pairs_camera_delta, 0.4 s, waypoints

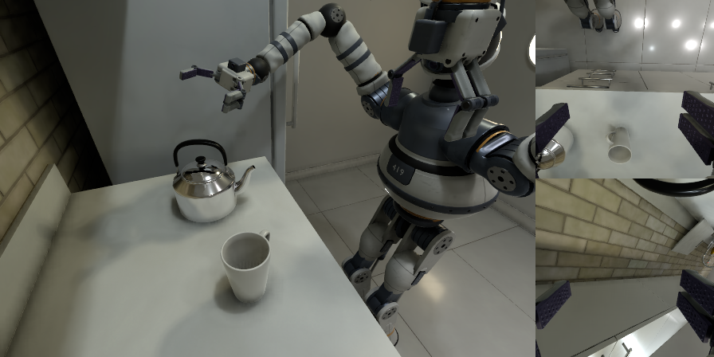R -146 -200 613, -50 47 -73, 81 55 -20, 118. L 236 -90 422, 1 82 58, 35 54 -77, 120. Camera 483, -2 -82 -57

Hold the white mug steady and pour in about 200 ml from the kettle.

R: position x=-1 y=+15 z=+14 rotation rx=+6.9 ry=-6.7 rz=+8.2 grip=-77 | L: position x=-31 y=+40 z=+25 rotation rx=+5.4 ry=-18.0 rz=-2.5 grip=-64
